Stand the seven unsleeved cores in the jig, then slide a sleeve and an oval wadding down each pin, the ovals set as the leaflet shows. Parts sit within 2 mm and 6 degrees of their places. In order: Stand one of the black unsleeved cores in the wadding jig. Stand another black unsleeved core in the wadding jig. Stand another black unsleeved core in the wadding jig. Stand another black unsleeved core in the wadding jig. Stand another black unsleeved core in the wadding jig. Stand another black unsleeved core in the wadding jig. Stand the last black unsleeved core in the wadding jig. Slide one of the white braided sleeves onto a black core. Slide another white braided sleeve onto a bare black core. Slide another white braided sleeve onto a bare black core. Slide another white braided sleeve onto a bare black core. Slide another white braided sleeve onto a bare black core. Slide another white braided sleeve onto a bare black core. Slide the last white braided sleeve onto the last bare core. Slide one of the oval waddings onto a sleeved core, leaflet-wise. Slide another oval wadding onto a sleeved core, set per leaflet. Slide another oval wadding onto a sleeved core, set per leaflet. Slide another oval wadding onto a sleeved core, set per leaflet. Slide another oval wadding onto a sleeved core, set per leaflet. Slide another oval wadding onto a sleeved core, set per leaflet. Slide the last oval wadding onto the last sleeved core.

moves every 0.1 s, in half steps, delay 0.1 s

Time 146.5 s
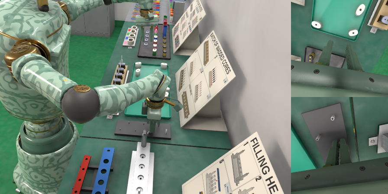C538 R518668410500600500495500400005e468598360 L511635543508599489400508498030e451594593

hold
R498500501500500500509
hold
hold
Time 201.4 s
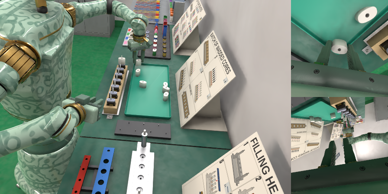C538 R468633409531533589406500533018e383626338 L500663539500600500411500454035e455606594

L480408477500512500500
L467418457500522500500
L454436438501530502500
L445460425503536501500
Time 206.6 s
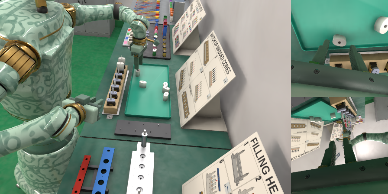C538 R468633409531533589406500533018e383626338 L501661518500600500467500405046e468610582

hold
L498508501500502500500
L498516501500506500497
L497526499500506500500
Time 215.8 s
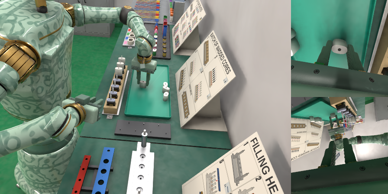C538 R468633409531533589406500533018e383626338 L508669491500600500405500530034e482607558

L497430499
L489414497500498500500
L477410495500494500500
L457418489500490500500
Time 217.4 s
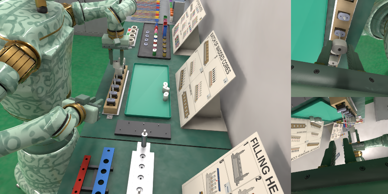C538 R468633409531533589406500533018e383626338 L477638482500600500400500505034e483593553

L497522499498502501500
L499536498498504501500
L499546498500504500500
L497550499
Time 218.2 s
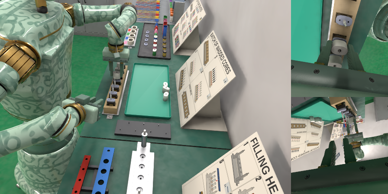C538 R468633409531533589406500533018e383626338 L477654482500600500400500508034e484602553

L498504501
hold
hold
hold
L500498500500500500506
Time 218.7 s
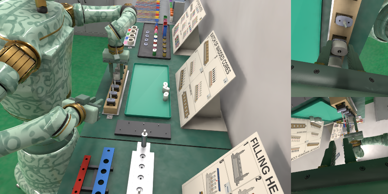C538 R468633409531533589406500533018e383626338 L477655482500600500400500508034e484603553

hold
L500496500
hold
hold
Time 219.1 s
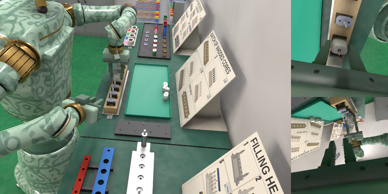C538 R468633409531533589406500533018e383626338 L477655482500600500400500508040e484603553

L498498501
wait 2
L500486500
L500470500500500500503
L503452501500502500500
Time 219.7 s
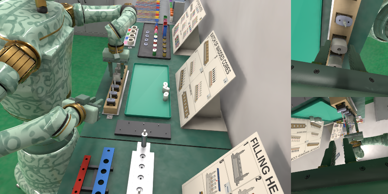C538 R468633409531533589406500533018e383626338 L477654482500600500400500507040e484602553

L507444501500508500500
L525460504500520500500
L544482505500532500500
L561494507500546500500e496488509
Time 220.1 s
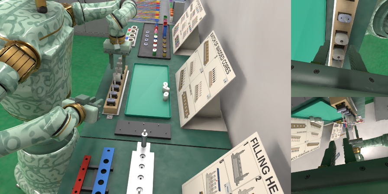C538 R468633409531533589406500533018e383626338 L479644482500600500401500515043e483595554

L571498509500556500500
L577500510500558500500
L579500511501558497500
L579500511501560497500
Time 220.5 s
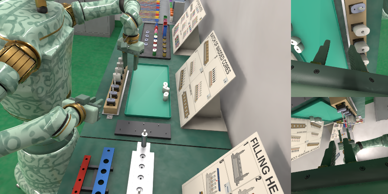C538 R468633409531533589406500533018e383626338 L495643484499600500414499551043e482592555

L578498509500560500500
L577498508500560500500
L578498509499560498500
L578500509499558498500
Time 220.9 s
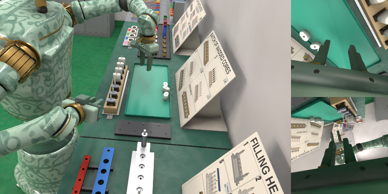C538 R468633409531533589406500533018e383626338 L512643486499600500445500584043e483588552

L578504509501558497500
L573518508501556497500
L566538507499550498500
L546564504499534498500
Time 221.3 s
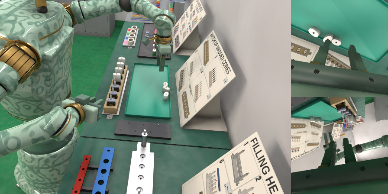C538 R468633409531533589406500533018e383626338 L529645489500600500486500599043e484587545

L526580502501520497500
L512566500
L502542499
L497518499500500500500
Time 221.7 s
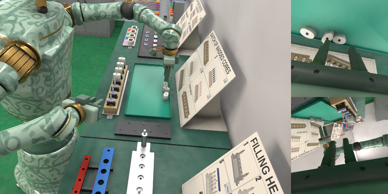C538 R468634409531533589406500533018e383626338 L536659490500600500503500600043e486595541

L497506499
hold
hold
L499498498499494498503
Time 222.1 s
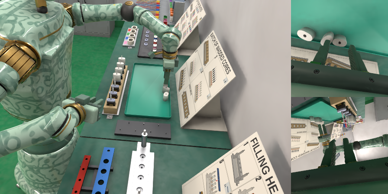C538 R468633409531533589406500533018e383626338 L536662490500600500503500600043e486597541

L499498498500484500500
L499498494500470500500
L499500489500458500500
L499500487500450500500
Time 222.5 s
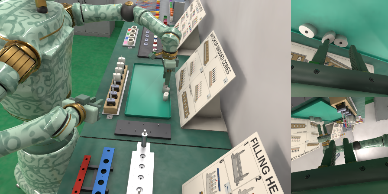C538 R468633409531533589406500533018e383626338 L536661488500600500487500599046e486597541

L499498487500446500500e501514490
L498498485500444500500
L498500488500442500500
L498500488500444500500
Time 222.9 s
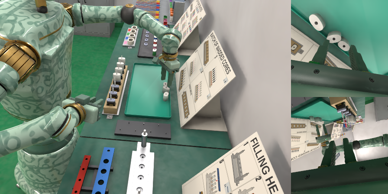C538 R468633409531533589406500533018e383626338 L536661485500600500448500585046e487599538

L498498485500444500500
L498498485500444500500
L499498487500444500500
L499500487499444498500
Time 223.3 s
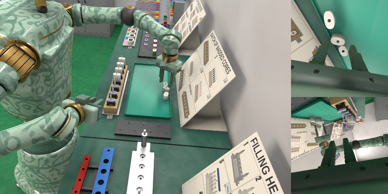C538 R468633409531533589406500533018e383626338 L536661482500600500417500556046e487600535

L498498485499444498500
L498498485500444500500
L499500487500444500500
L499500487500444500500
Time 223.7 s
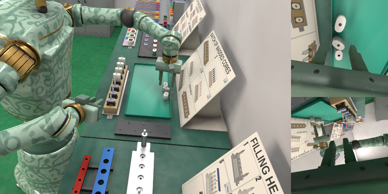C538 R468633409531533589406500533018e383626338 L536661479500600500401500516046e487602533

L498498485500444500500
L498498485500442500500
L498498488500442500500
L498498488500444500500
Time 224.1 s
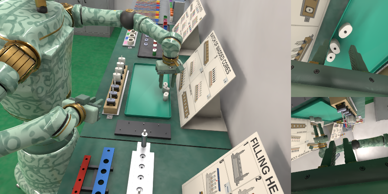C538 R468633409531533589406500533018e383626338 L535661476500600500404500473046e487603530

L499498487500444500500
L498500485500444500500
L498500485500444500500e499514487
L499498487500444500500
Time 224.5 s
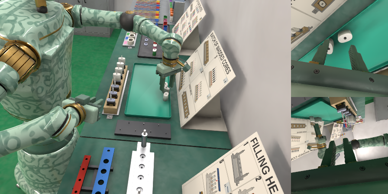C538 R468633409531533589406500533018e383626338 L535661473500600500424500435046e487604527

L499498487500444500500
L499498487500448500500
L499500489500454500500
L498500492500466500500
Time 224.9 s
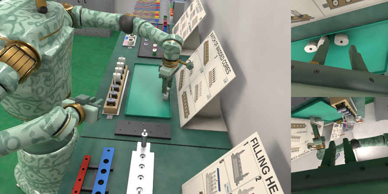C538 R468633409531533589406500533018e383626338 L535661470500600500456500410046e487606523

L500498496500478500500
L499498498
hold
hold
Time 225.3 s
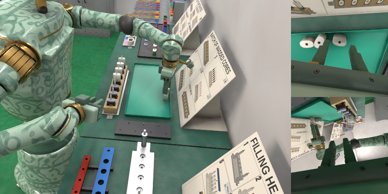C538 R468633409531533589406500533018e383626338 L535661469500600500469500405046e487606522

hold
L500508500501502497500
L500516500501504497497
L498526501
L498532501500502500500
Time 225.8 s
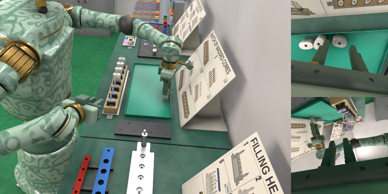C538 R468633409531533589406500533018e383626338 L535663469501600500468500405044e487607522

L500530500500502500497
L500522500
L500510500500500500497
L500502500500498500500
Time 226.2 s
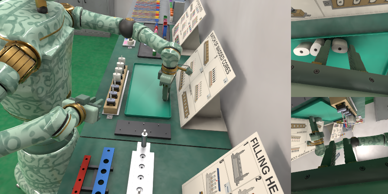C538 R468633409531533589406500533018e383626338 L535670469501600500466501406040e486611522

L497500499499496498497
hold
L498500501500498500500
hold
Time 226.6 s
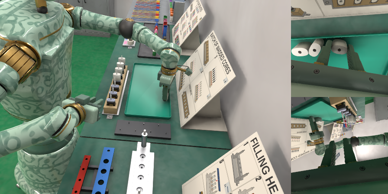C538 R468633409531533589406500533018e383626338 L535670469501600500468500405034e486611522

L500498500
hold
L500496500
L500488500
L498472501
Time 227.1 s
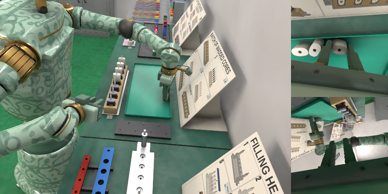C538 R468633409531533589406500533018e383626338 L535670469501600500469501405034e486611522

L498448501
L497426502500502500500
L488412502500508500500
L476406502500514500500
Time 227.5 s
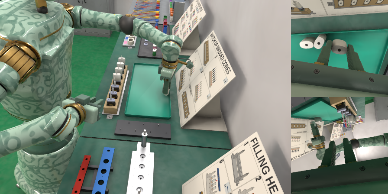C538 R468633409531533589406500533018e383626338 L535659469501600500468500405034e487605523

L454416503501526502500
L435430502501540502500e499462535
L421454502501550502500
L414476502501554502500
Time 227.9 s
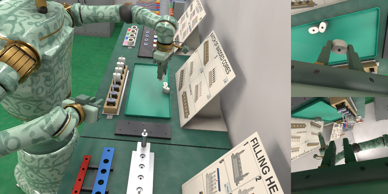C538 R468633409531533589406500533018e383626338 L526641469501600500450500413034e487594529

L410492502501554502500
L410498502501556502500
L410500502501556502500
L411500501501554502500
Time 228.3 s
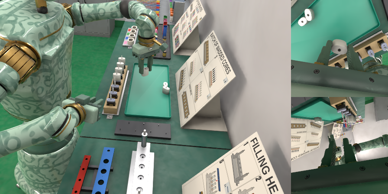C538 R468633409531533589406500533018e383627338 L507638469501600500420501440034e486592537

L412502503501554502500
L414502502499556503500e499506507
L419502502499552503500
L428502501501546502500
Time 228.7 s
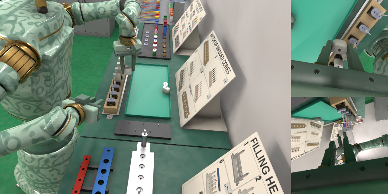C538 R468633409531533589406500533018e383626338 L489638469501600500403501478034e486591540

L445500500501534502500
L466500501501520502500
L484500500
L493500499499502503500
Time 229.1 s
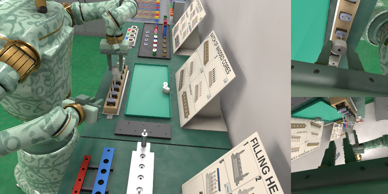C538 R468633409531533589406500533018e383626338 L477638469501600500400501503034e486590540

hold
L500500500
L500502500
L500510500500502500500
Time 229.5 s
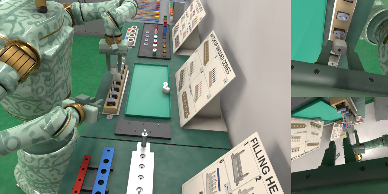C538 R468633409531533589406500533018e383626338 L476638469500600500400500504034e486591540

L500522500500504500500
L500536500
L500546500
L498548501
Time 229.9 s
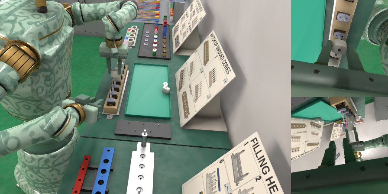C538 R468633409531533589406500533018e383626338 L476643469500600500400500506034e486594540

L498548501
L500538500
L500528500
L500514500
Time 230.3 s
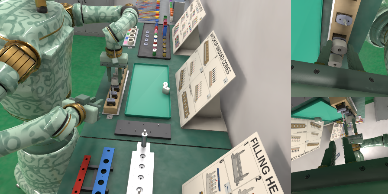C538 R468633409531533589406500533018e383626338 L476653469500600500400500506034e487600540

hold
hold
hold
L498498501500502500512
hold
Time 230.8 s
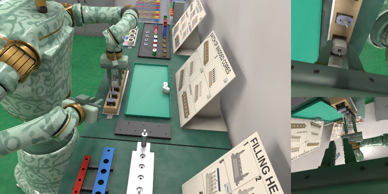C538 R468633409531533589406500533018e383626338 L476655469500600500400500506034e487601540

L500496500
L500494500
L500484500
L500472500
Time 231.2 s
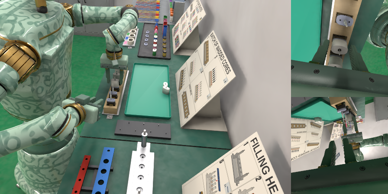C538 R468633409531533589406500533018e383626338 L476655469500600500400500507046e487600540

L501456502e499480503
L506446503500498500486
L526460511
L548480517
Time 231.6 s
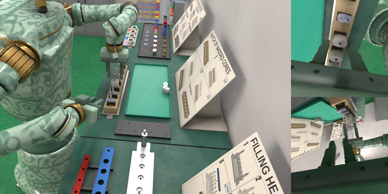C538 R468633409531533589406500533018e383626338 L477646469500600500400500506033e486596540

L574492526500498500500
L590496530
L595498532500498500500
L596500534502496499500
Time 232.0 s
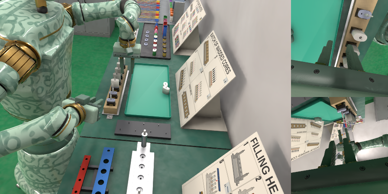C538 R468633409531533589406500533018e383626338 L492643474499600499400499505032e485593546

L598500533501496497500
L598500533
L599500534499498498500
L595504532
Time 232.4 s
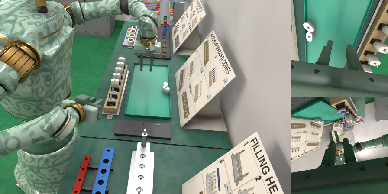C538 R468633409531533589406500533018e383626338 L513643482499600500400499503032e484591548

L587522529501498497500
L575544525501496497500
L550564516
L527576508
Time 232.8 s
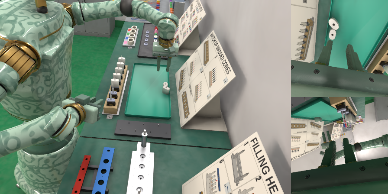C538 R468633409531533589406500533018e383626338 L532648489500600499400500501032e485593544

L511560503e504544495
L502538499
L497518499
hold
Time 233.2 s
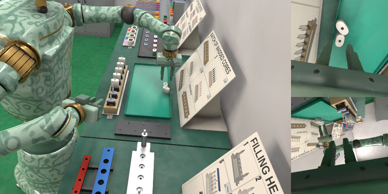C538 R468633409531533589406500533018e383626338 L536661490500600500400500500032e486601542

hold
hold
L500508500500502500500
L500516500500504500497
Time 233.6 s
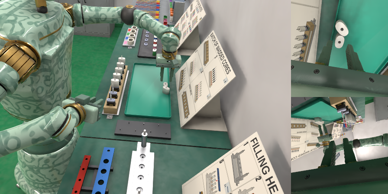C538 R468633409531533589406500533018e383626338 L536662490500600500400500501032e486602543

L500526500500504500500
L499532498500504500497
L499530498
L500522500500500500497
